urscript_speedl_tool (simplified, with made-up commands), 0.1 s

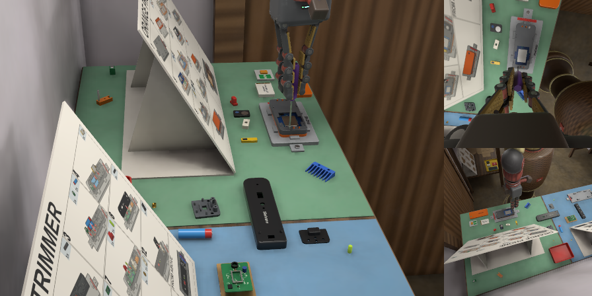R 137 501 1012, 0 100 0, 96 0 27, 14. Base. Camera 1418, 1 53 85, 100 -2 0

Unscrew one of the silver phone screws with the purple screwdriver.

speedl(in_tool([0.002, 0.004, -0.001, -0.01, -0.01, -2.07]), a=5)
rq_move(245)
set_base([0.000, 0.000, 0.00])
